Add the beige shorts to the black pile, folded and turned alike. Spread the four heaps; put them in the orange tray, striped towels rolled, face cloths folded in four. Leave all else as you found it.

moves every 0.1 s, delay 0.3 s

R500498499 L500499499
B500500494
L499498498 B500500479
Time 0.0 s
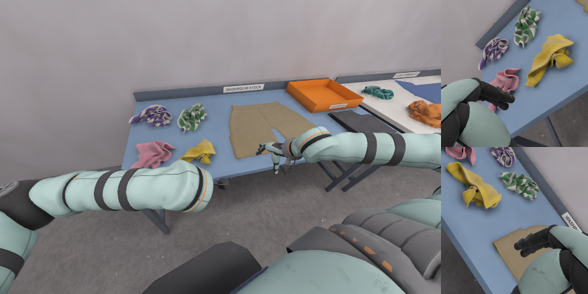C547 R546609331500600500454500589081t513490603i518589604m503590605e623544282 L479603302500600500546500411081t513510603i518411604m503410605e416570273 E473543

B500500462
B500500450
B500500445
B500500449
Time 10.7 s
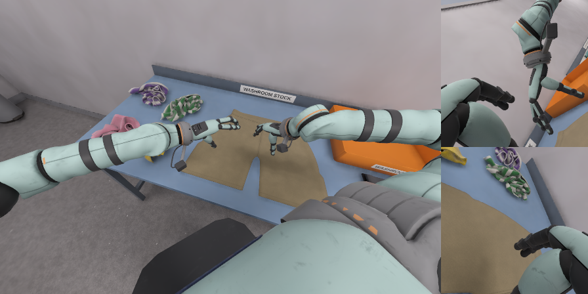C553 R544606333500600500452500588081t513490603i518589604m503590605e622542286 L505591325558577528428564472081t513510603i518411604m503410605e403565267 E471549

L459516504489496521500e496493499
L461512504491495519500e497493499
L466509503493494517500e498494499
L471505502494495514500e499495500
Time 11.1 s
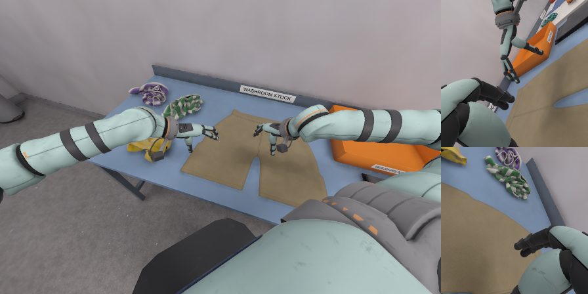C553 R544607333500600500452500588081t513490603i518589604m503590605e622542286 L486602326528595511412530464081t513510603i518411604m503410605e400562265 E471549

L478502501496496510500e499496500
L485501500498497507500e499497500
L492500499499498504500e500498501
L498499499
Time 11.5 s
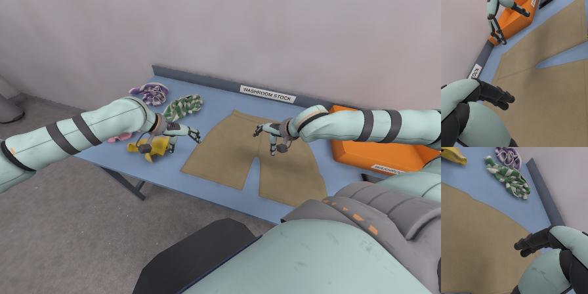C553 R544607333500600500452500588081t513490603i518589604m503590605e622542286 L471607328505600501411505455081t513510603i518411604m503410605e399560265 E471549

hold
hold
hold
hold
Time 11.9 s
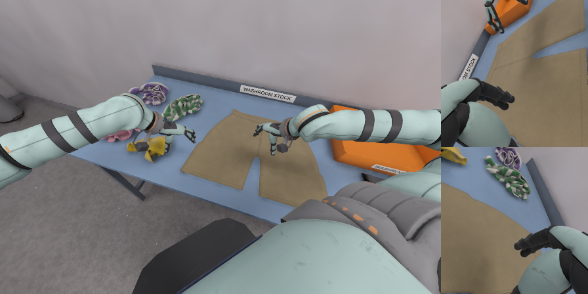C553 R544606333500600500452500588081t513490603i518589604m503590605e622542286 L468607328500600500412500452081t513510603i518411604m503410605e398559264 E471549

hold
L499498497
L499497497
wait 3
R500498500
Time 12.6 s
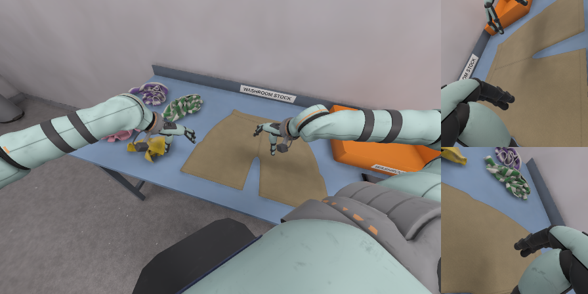C553 R544606333500600500452500588081t513490603i518589604m503590605e622542286 L468607328500600500412500452081t513510603i518411604m503410605e398559264 E471549

R502499505500501500500
R505499512501503500500e500505502
R508500520502504500500e501511502
R511501527501505501500e501512503
R514502533501506501500e498516506
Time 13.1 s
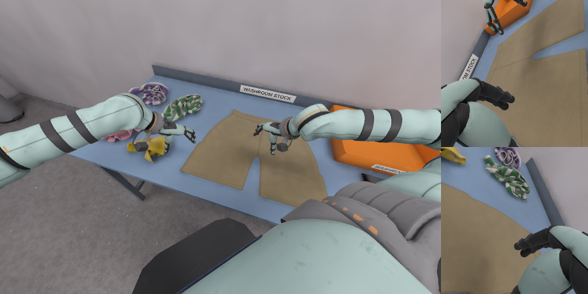C553 R544607334500600500453500588081t513490603i518589604m503590605e621542286 L468606328500600500412500452081t513510603i518411604m503410605e398559264 E471549

R515503537501506501500e499519507
R515505541501506502500e497524510
R514506543500506503500e493526513 Le501501501
R510510544499505503500e489530518
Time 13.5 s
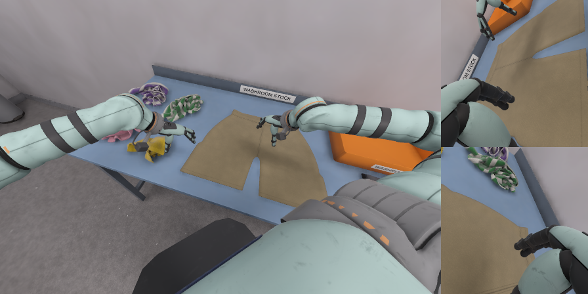C553 R549608346499600501459499591081t513490603i518589604m503590605e621548287 L468607328500600500412500452081t513510603i518411604m503410605e398559264 E471549

R505511544499504503500e485526523
R500512543498502503500e481526526
R494511543498500502500e476523530
R487509542499498501500e472517533
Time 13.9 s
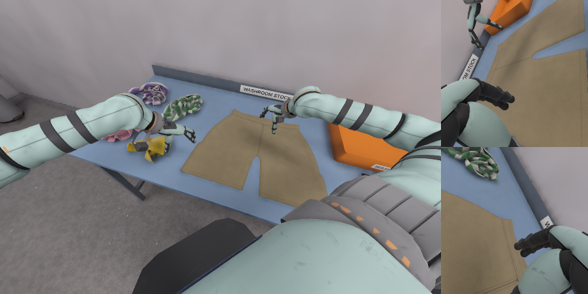C553 R555612366495600500467499594081t513490603i518589604m503590605e618559293 L468607328500600500412500452081t513510603i518411604m503410605e398559264 E471549

R481507540499497501500e469512533
R477502538500496500500e466506534
R475496535501495499500e465500532
R474491532502495498500e465496530
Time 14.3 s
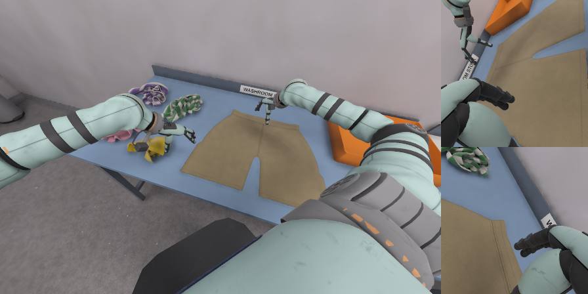C553 R552618385492600495467502595081t513490603i518589604m503590605e608568306 L468607328500600500412500452081t513510603i518411604m503410605e398559264 E471549

R475486530503495497500e466492526
R478483526503495497500e468489523
R482480522504495497500e472487519
R485480518504496497500e476488515
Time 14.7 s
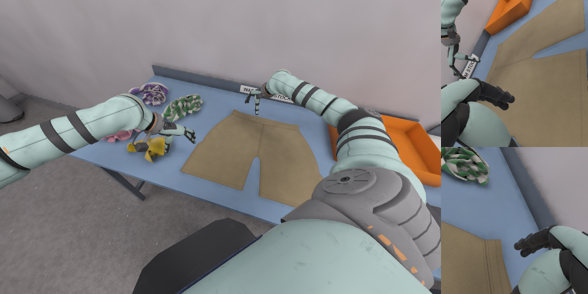C554 R542618402493600494461503592081t513490603i518589604m503590605e593568320 L468607327500600500412500452081t513510603i518411604m503410605e398559264 E471549

R488482514503497497500e479488512
R492486509503498498500
R495490504
R498495501
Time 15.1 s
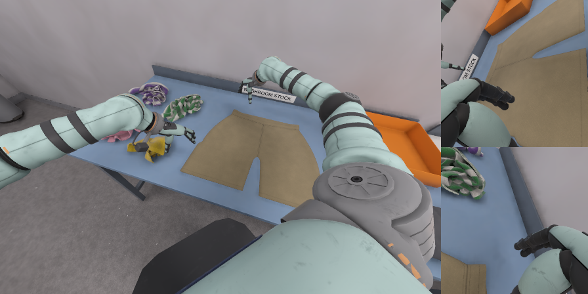C554 R534611413498600497454501589081t513490603i518589604m503590605e581563329 L468607327500600500412500452081t513510603i518411604m503410605e398559264 E471549

hold
hold
hold
hold
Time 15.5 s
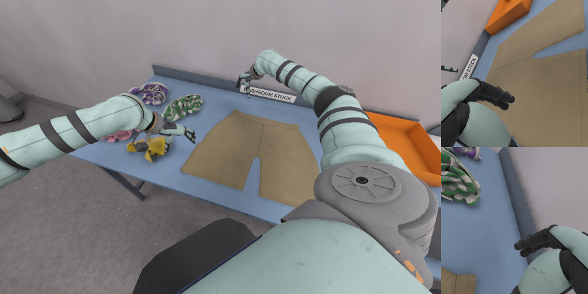C554 R532607416500600500453500588081t513490603i518589604m503590605e578560331 L468606327500600500412500452081t513510603i518411604m503410605e398559264 E471549

R499497497
R499496496
hold
hold
hold
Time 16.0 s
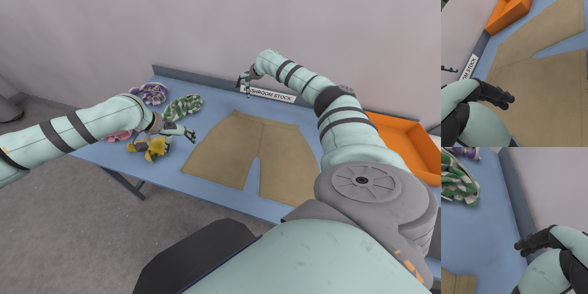C554 R531607415500600500453500588081t513490603i518589604m503590605e578560331 L468607327500600500412500452081t513510603i518411604m503410605e398559264 E471549

R500500498 L500501498
R500507498e497513502 L500507499e500515502
R499516499500500499500e498525503 L499515499e499526504
R499523499e499531504 L499523499499500500500e497532505
R499526499e500532503 L499526500e497532505
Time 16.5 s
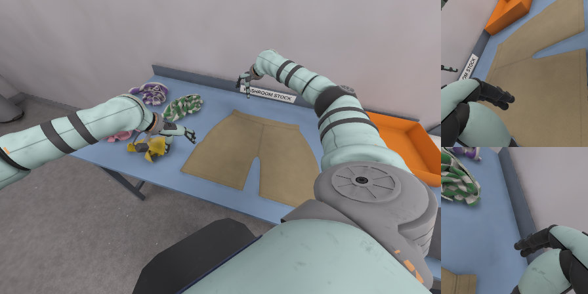C554 R531607415500600500453500588081t513490603i518589604m503590605e578560330 L469607327500600500412500452081t513510603i518411604m503410605e398559264 E471549

R500522499e500529503 L500522499e497528505
R500517498500500500500e500524504 L500517498e496524505
R500516497e501523504 L500517497e496523505
R500516498e501524504 L500518498e496523506
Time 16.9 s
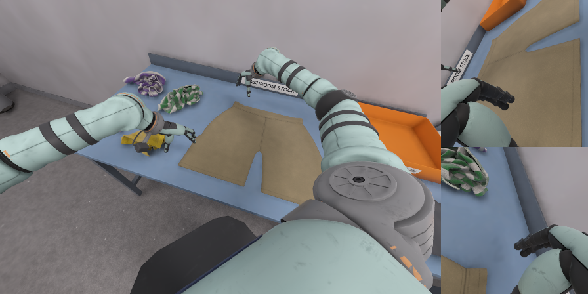C555 R534609411501600499453501588081t513490603i518589604m503590605e581562326 L471608323500600499412500453081t513510603i518411604m503410605e399561261 E471549

R499516499e501524504 L500517499e496523506
R500515499e502523504 L500515499e495522506
R500510498e503521504 L500511498e494519507
R499502497501500501500e503515503 L500504498501500500500e495512506
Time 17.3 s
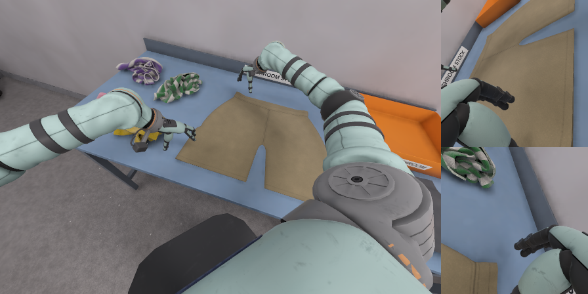C557 R537607406501600499453501588081t513490603i518589604m503590605e586562323 L474607319500600499412500453081t513510603i518411604m503410605e400561259 E471549

R500496498e500507502 L500498498
hold
hold
hold
